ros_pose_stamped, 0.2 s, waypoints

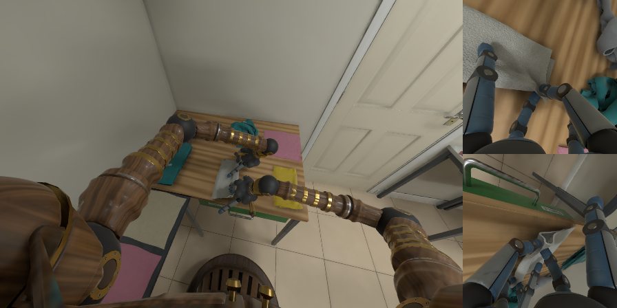R 499 71 816, 21 52 -83, 33 76 56, 1, tips 0 -8 179, 124 0 174, -1 13 180, -116 0 177. L 714 72 816, 21 52 -83, 32 76 56, 2, tips 0 11 180, 123 0 175, 1 -10 178, -122 0 175. Base. Head 11 49. Camera 114 12 1593, 64 12 -76, 18 -98 0
right_pose: {position: {x: 0.4988, y: 0.0706, z: 0.8163}, orientation: {x: 0.191, y: 0.937, z: 0.286, w: 0.056}}
right_gripper: {position: 0.0014}
right_thumb: {thumb_x: 0.0000, thumb_y: -0.0083, thumb_z: 0.1785}
right_index: {index_x: 0.1239, index_y: 0.0005, index_z: 0.1742}
right_middle: {middle_x: -0.0005, middle_y: 0.0127, middle_z: 0.1798}
right_ring: {ring_x: -0.1157, ring_y: 0.0000, ring_z: 0.1765}
left_pose: {position: {x: 0.7139, y: 0.0719, z: 0.8162}, orientation: {x: 0.190, y: 0.936, z: 0.290, w: 0.055}}
left_gripper: {position: 0.0017}
left_thumb: {thumb_x: 0.0000, thumb_y: 0.0113, thumb_z: 0.1795}
left_index: {index_x: 0.1226, index_y: -0.0003, index_z: 0.1750}
left_middle: {middle_x: 0.0005, middle_y: -0.0101, middle_z: 0.1780}
left_ring: {ring_x: -0.1224, ring_y: -0.0001, ring_z: 0.1751}
base: {forward: 0.0000, left: 0.0000, turn_left: 0.000}
head: {pan: 0.184, tilt: 0.855}

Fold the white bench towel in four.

right_pose: {position: {x: 0.4985, y: 0.0681, z: 0.8145}, orientation: {x: 0.191, y: 0.935, z: 0.294, w: 0.056}}
right_gripper: {position: 0.0000}
right_thumb: {thumb_x: 0.0000, thumb_y: 0.0137, thumb_z: 0.1636}
right_index: {index_x: 0.1288, index_y: 0.0004, index_z: 0.1709}
right_middle: {middle_x: -0.0005, middle_y: -0.0220, middle_z: 0.1548}
right_ring: {ring_x: -0.1153, ring_y: 0.0000, ring_z: 0.1767}
left_pose: {position: {x: 0.7135, y: 0.0689, z: 0.8137}, orientation: {x: 0.192, y: 0.934, z: 0.294, w: 0.062}}
left_gripper: {position: 0.0000}
left_thumb: {thumb_x: 0.0000, thumb_y: -0.0122, thumb_z: 0.1641}
left_index: {index_x: 0.1287, index_y: -0.0003, index_z: 0.1706}
left_middle: {middle_x: 0.0003, middle_y: 0.0207, middle_z: 0.1562}
left_ring: {ring_x: -0.1287, ring_y: 0.0000, ring_z: 0.1703}
base: {forward: -0.0002, left: 0.0000, turn_left: 0.000}
